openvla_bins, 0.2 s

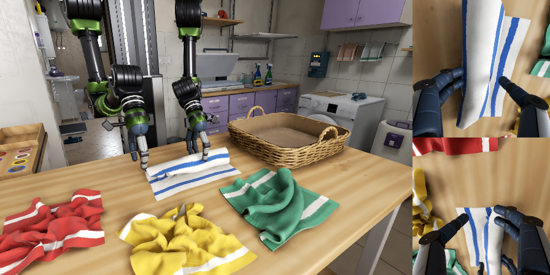R -190 65 620, -1 93 36, -50 -31 81, 44, tips 0 -31 145, 12 30 147, -12 30 146. L -25 58 747, 7 97 24, 50 18 -85, 62, tips 0 40 145, 12 -39 147, -12 -39 146. Base. Camera 1263, 0 -93 -36

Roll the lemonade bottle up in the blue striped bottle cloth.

128 128 128 128 128 128 89 128 128 128 128 128 128 128 128 128 131 128 122 128 128 128 125 128 128 128 128 128 128 128 128 128 128 128 128
